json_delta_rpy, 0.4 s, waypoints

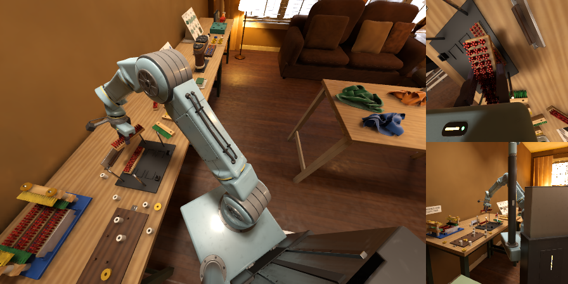R 539 325 962, -15 31 -94, 89 46 1, 33. Camera 4 150 1466, 52 -28 -81, -47 -88 0

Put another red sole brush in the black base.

{"arm": {"position": {"x": -77.5, "y": 1.3, "z": -77.6}, "rotation": {"roll": -0.4, "pitch": 0.2, "yaw": 21.1}, "grip": 0.33}}
